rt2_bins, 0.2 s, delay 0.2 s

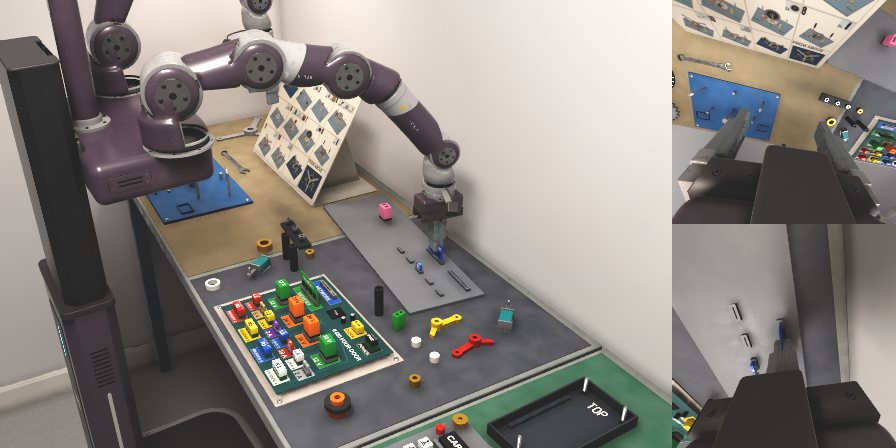R 557 -331 43, 0 1 -100, 99 -16 0, 0. L 388 147 289, 0 0 -100, 0 -100 0, 94. Base. Camera -301 -1407 846, 43 76 -48, 86 -51 -3

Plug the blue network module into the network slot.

0 124 128 145 128 128 128 254 128 128 128 128 128 128 0 128 128 128
